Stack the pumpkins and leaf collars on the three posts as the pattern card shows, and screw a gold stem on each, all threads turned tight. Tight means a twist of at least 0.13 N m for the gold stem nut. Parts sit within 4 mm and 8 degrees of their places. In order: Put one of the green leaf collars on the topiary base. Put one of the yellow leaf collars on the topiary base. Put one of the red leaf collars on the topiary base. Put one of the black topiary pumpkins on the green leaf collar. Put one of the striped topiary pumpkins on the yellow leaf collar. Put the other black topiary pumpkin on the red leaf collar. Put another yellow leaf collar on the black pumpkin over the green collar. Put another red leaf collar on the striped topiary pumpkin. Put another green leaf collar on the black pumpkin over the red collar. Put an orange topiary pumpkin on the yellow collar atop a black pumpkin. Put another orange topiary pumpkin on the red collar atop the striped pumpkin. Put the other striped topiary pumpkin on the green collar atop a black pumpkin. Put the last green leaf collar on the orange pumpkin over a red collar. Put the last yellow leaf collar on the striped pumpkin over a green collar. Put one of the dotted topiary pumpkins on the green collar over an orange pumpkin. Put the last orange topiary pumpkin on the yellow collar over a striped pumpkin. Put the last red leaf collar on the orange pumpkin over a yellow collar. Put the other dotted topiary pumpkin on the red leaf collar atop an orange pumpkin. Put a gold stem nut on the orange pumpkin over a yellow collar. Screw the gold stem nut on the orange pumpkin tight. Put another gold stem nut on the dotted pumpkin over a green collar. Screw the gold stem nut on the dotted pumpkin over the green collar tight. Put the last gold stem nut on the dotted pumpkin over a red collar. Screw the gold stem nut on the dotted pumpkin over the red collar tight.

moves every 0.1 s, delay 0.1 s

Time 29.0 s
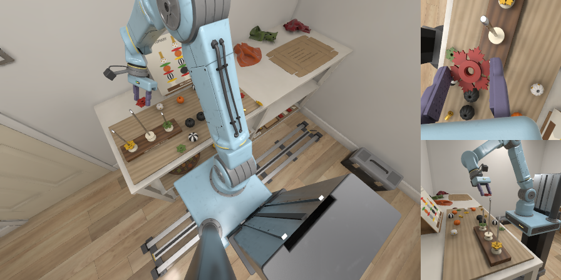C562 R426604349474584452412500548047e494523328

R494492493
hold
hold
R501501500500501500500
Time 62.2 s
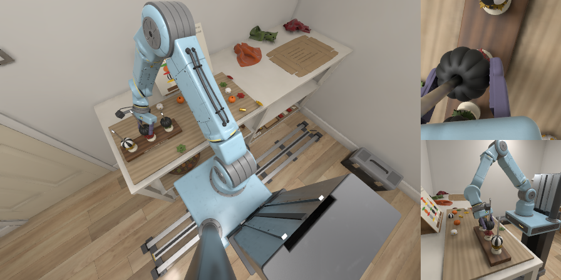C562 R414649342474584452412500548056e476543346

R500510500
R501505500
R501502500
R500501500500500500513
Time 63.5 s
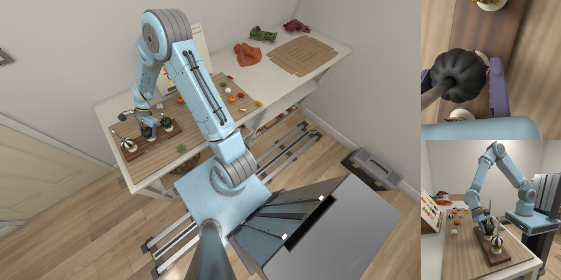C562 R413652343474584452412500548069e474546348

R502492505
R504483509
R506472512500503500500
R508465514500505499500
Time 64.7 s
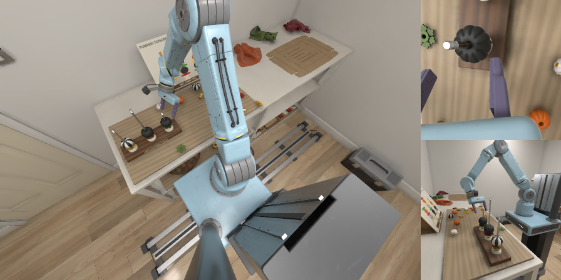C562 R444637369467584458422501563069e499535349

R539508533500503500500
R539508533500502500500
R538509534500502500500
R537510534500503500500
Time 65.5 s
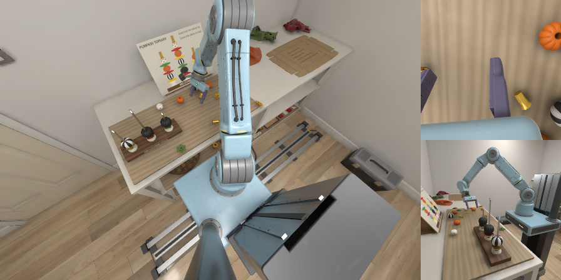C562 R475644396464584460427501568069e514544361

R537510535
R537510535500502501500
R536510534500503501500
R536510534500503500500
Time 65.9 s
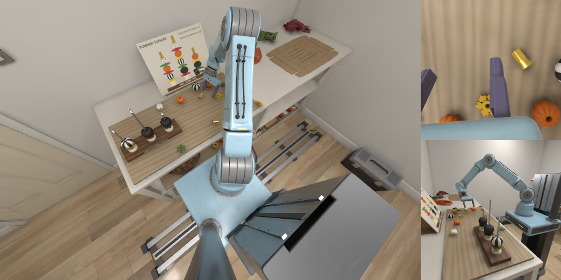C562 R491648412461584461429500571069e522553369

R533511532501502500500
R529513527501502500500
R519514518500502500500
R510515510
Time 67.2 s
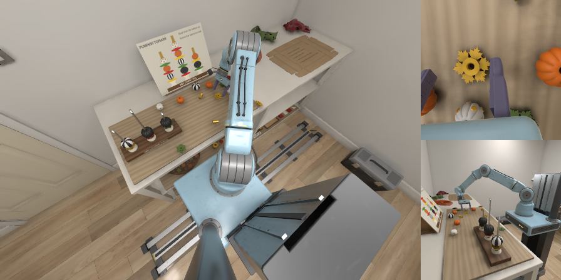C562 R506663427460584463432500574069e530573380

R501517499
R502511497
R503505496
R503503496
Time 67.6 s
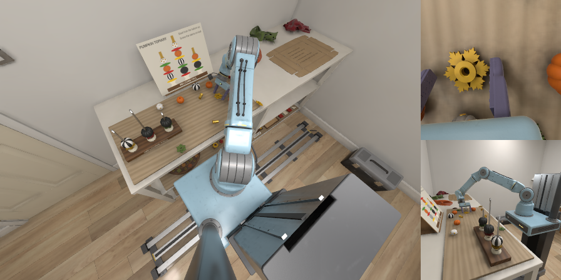C562 R506669426460584463432500574069e530575381

R502501498
hold
hold
R500500500500500500472
hold
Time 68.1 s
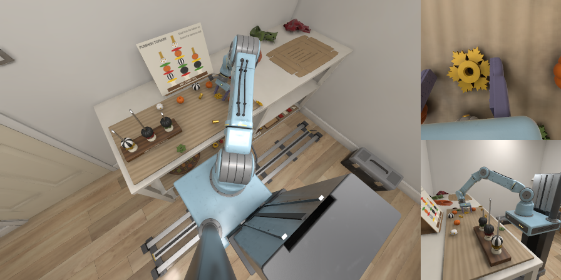C562 R507669425460584463433500574069e531575381

hold
hold
hold
hold
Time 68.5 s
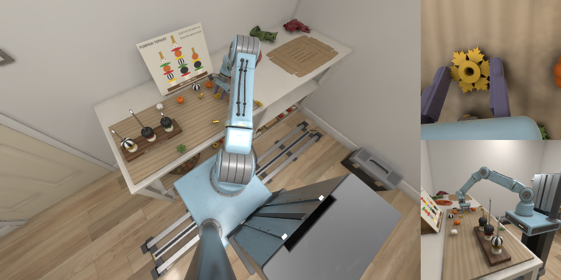C562 R507669425460584463432500574048e531575381

R500500500500500500492
hold
hold
hold
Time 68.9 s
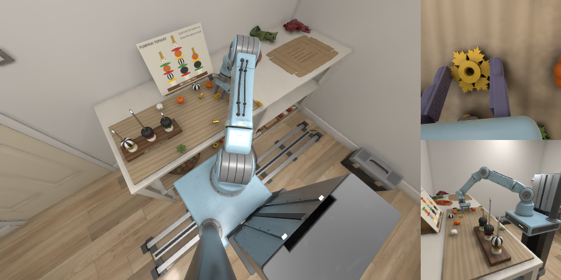C562 R507669425460584463432500574047e531575381

hold
R500491500
R499481499
R494472493e500477490
R487470486500499500500
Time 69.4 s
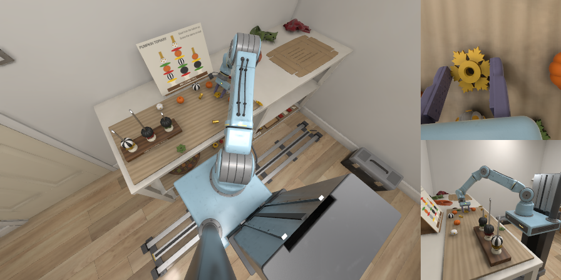C562 R507665425460584463433500574047e531572380

R478473477500498500500
R470478470500497500500
R467481467
R467482467500498500500
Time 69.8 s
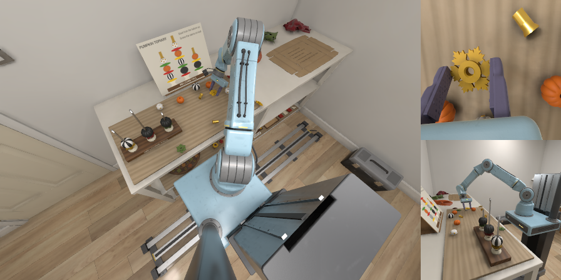C562 R497653414461584463431500572047e525555371

R467482466499497500500
R467482466499497500500
R467482467500497500500
R468481467
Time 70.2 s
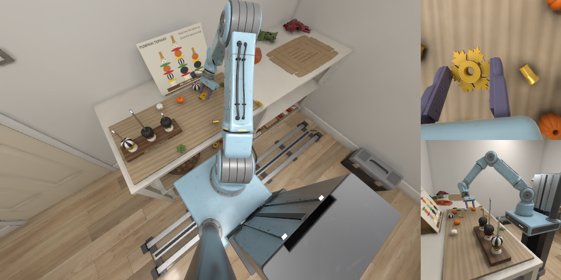C562 R484646401462584461428500570047e519547364

R467481467500498500500
R466481467500497500500
R467482467499497500500e488483480
R468481467
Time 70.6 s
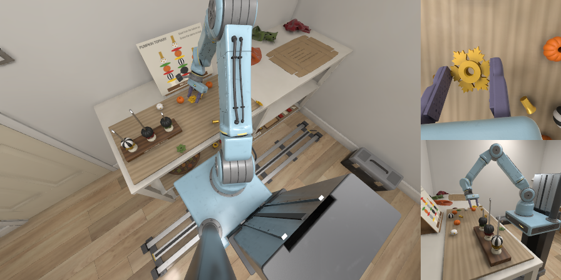C562 R468637384464584460426500567047e511535352

R468481467500498500500
R467481467500497500500
R470483470500497500500
R473485473
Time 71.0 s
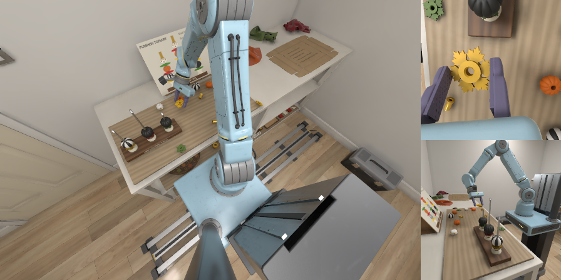C562 R456630372465584459424500565047e507530345

R479489479500499501500
R485492485
R493495492499499500500
hold
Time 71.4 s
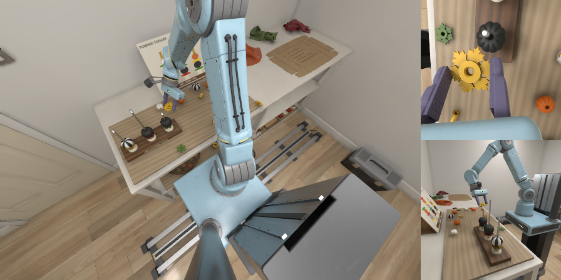C562 R446625362465584458423500563047e503526338

hold
hold
R492501498
R483501495
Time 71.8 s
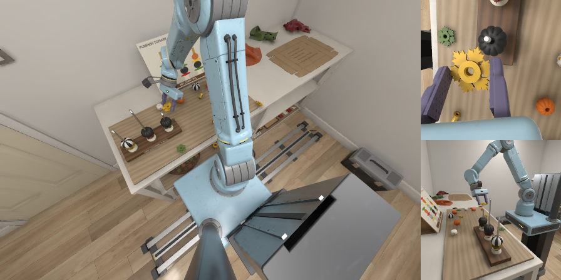C562 R446624361466584457422500563047e503526338

R480501494
R482501494
R487502496
R492503498
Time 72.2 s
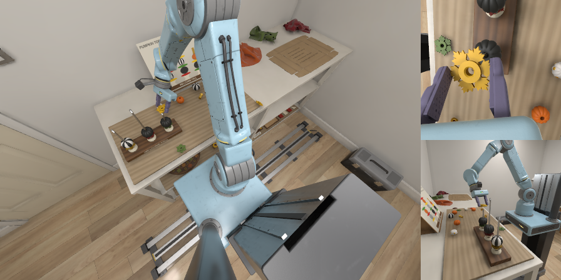C562 R439625359466584457422500563047e499527338

R497504499
R500506500
R500508500
R500510500
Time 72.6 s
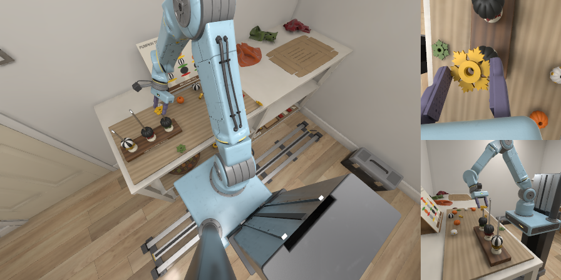C562 R437627358466584457422500563047e497529340

R500512500
R500515500
R500523500
R500527500
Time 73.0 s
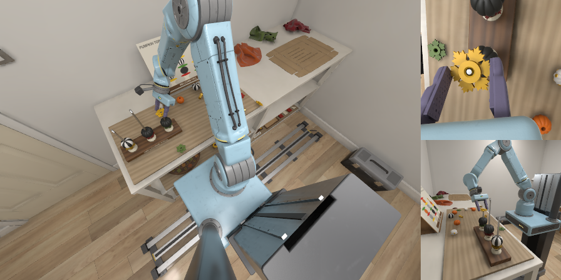C562 R437632358466584457422501563047e496531342

R499524500
R500517500501500500500
R500510500
R500505500
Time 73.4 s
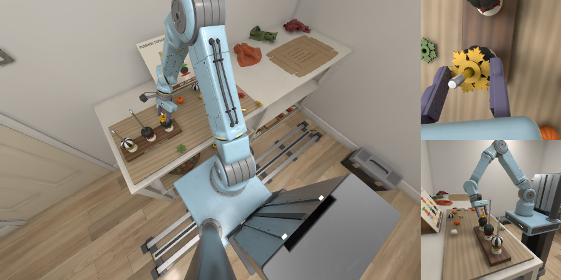C562 R437642358466584457422500563047e494535348

R500502500
R500501500500500500513
hold
hold
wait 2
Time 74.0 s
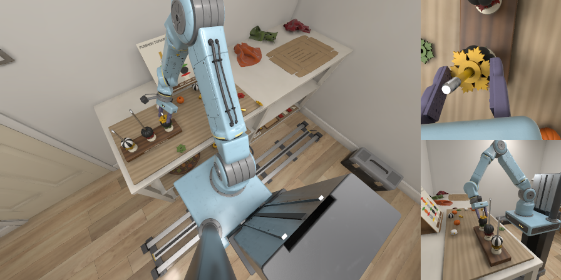C562 R437643358466584458422500563047e493536348

hold
hold
hold
hold
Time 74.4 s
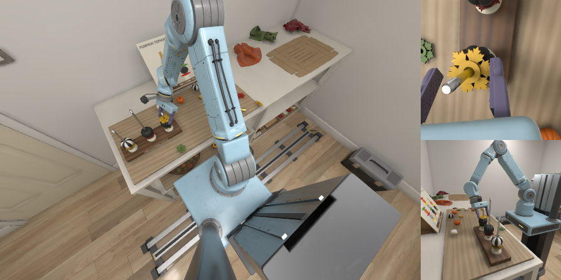C562 R437643358466584458422500563060e493536348

R498500502
R496500503
hold
hold
hold
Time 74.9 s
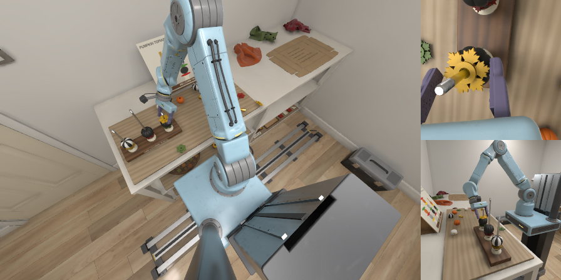C562 R436643359466584458422500563060e493537349

R503493505
R508486510
R519484516500498500500e517494500
R529487521500496500500
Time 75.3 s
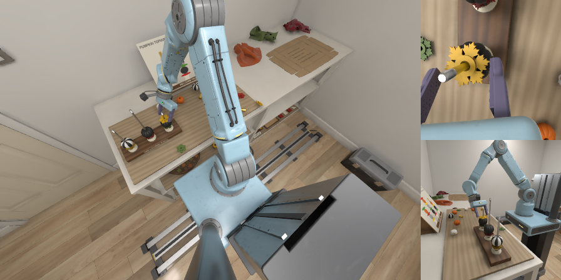C562 R437640361466584458422500563060e494535348

R538495525500494500500
R542503524500492500503
R544508525500491500500
R545509525500492500500
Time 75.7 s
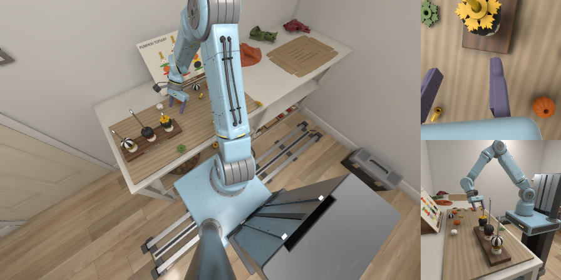C562 R455638372470584455416500554063e505536353

R545509524500492500500
R545509524500492500500
R544508524500492500500
R545508524500492500503
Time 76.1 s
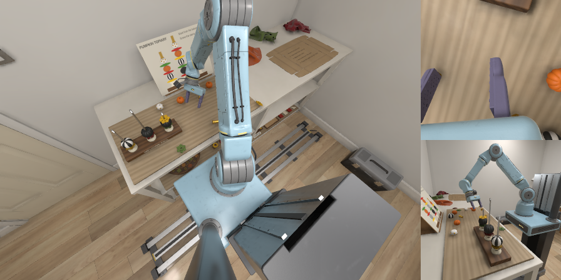C562 R474642383476584451410499544063e514541359

R545508524500492500500
R545508525500492499500
R545508525500492499500
R544508525500492500500e521518514
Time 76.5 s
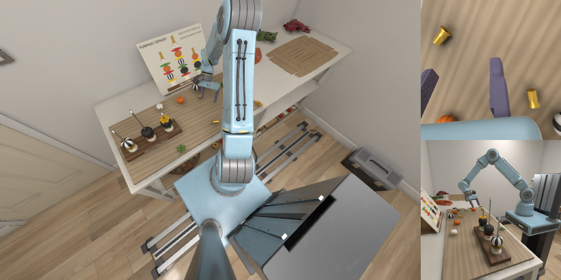C562 R491645393481584449406500534066e520545363

R544508524500492500500e521519513
R545508525500492500500e519520513
R544508525500492500500
R545508525500492500500
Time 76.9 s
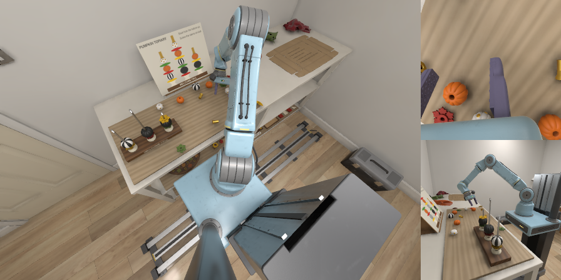C562 R513648405488584447402499520066e530556371

R545507524500491500500
R544507524501492500500
R541508522501493499500
R536509519500494499500
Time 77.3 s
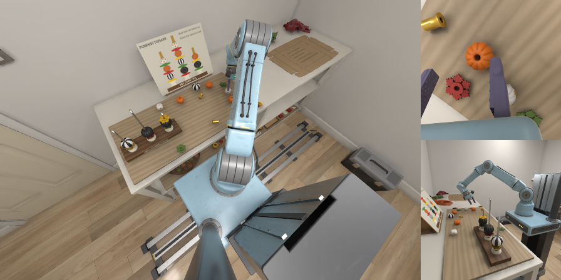C562 R530651415494584446400499510066e535563375

R523512513500495500500
R512515508
R505510503
hold
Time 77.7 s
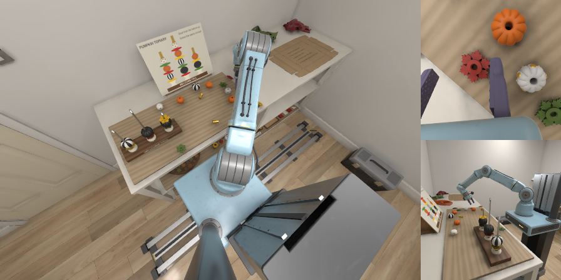C562 R541656421498584445400500503066e538572379

hold
hold
R499505500500494500500
R499510499500490500500
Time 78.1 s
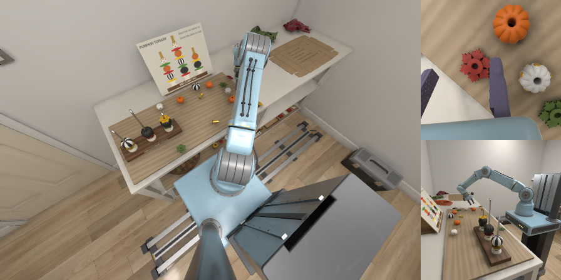C562 R542657421499584446400500502066e538573379

R499515499500491500500
R500516499500494500500
R500518500
R500518500
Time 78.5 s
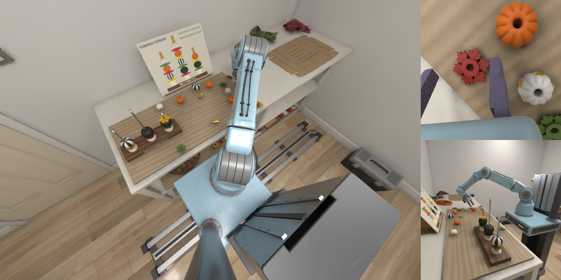C562 R541662421505584446400499490066e537576380

R502515500
R504510500
R505505500
R505502501
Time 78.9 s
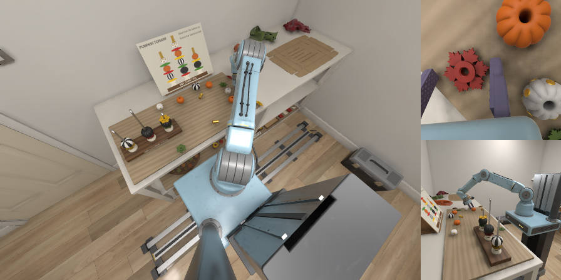C562 R542669421505584446400500490066e538580382

R503501501
hold
R500501500500500500475
hold
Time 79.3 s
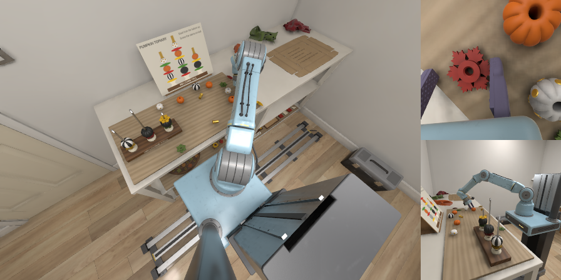C562 R543669421505584446400500490066e538580382

hold
hold
hold
hold
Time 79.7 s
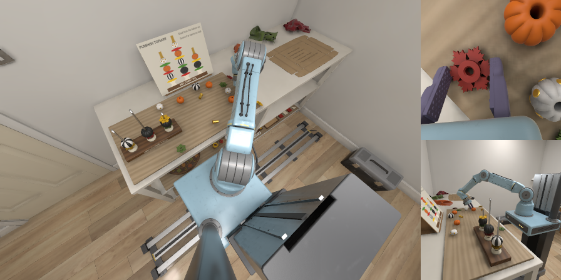C562 R544669421506584446400500490048e538580382

R500500500500500500491
hold
hold
hold
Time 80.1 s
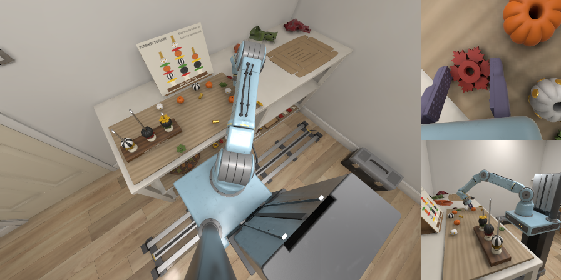C562 R544669421506584446400500490047e538580382

hold
R500491500
R498480500e502487495
R490470499
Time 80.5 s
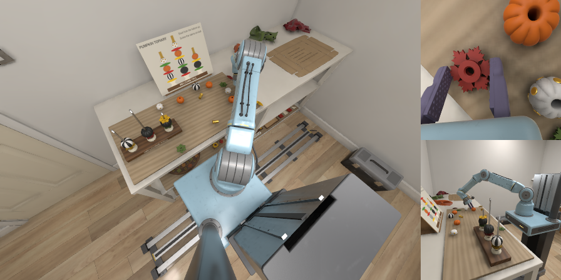C562 R543666421506584446400500490047e538580381

R481466498500499500500
R467467495
R457472492500498500500
R452478489
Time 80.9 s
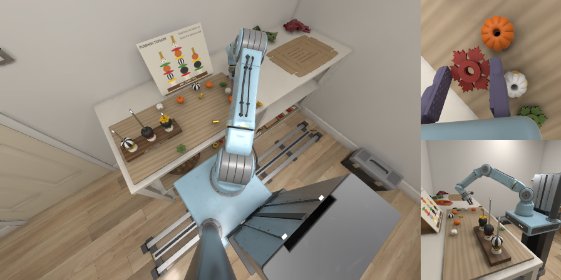C562 R533653420506584446401500489047e534569378

R451482487
R451485485500499501500
R450487484500498501500
R450488483
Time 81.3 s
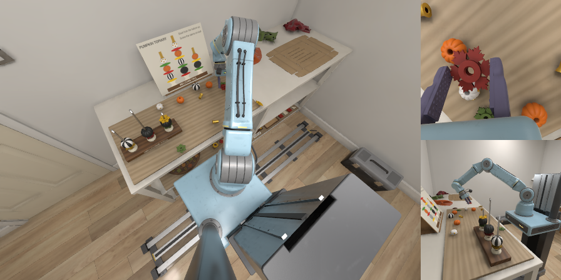C562 R512645413507584447401500487047e523560374

R450488482499499500500e479488492
R451489482500499500500
R451489482500499500500
R450489481500499500500
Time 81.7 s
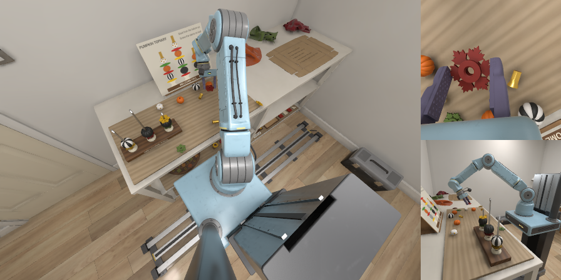C562 R490641405508584447401500485047e514554370

R451489480500499500500
R452489480
R451489479500499501500
R452490478
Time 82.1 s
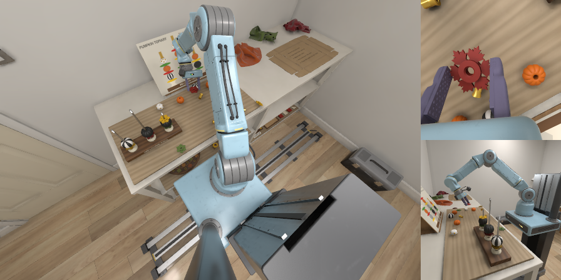C562 R469636397509584447401500484047e503550365

R453490477500499500500
R454489476e479498491
R453489476500499500500
R454489474
